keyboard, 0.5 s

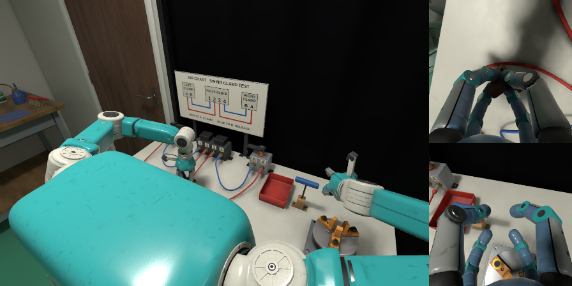R 367 503 512, 23 55 80, 55 60 -58, 37, tips 0 -25 123, 25 0 123, 0 25 123, -25 0 124. L -148 661 710, -8 100 -2, -64 -4 77, 11, tips 0 9 123, 11 0 123, 0 -15 123, -9 0 122. Base. Camera 719, -2 55 83, 100 4 0

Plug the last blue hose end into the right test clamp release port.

L> d4 f20 w6 x11 middle 1 1 0
